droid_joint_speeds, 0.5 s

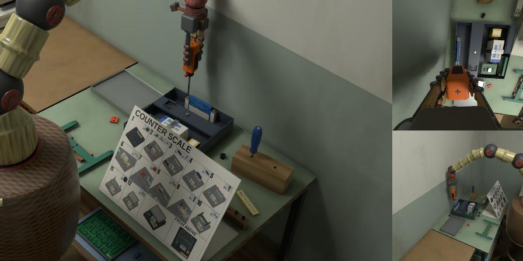R joints 20 42 22 60 0 56 81, 732 -252 241, 0 -1 -100, -98 18 0, 41. Torso joints 409. Base. Camera -845 -790 1367, 72 22 -66, 36 -93 8

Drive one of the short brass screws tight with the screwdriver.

[0.00, 0.03, 0.00, -0.01, 0.00, -0.02, 0.00, 0.77, 0.000, 0.000, 0.000, 0.000]
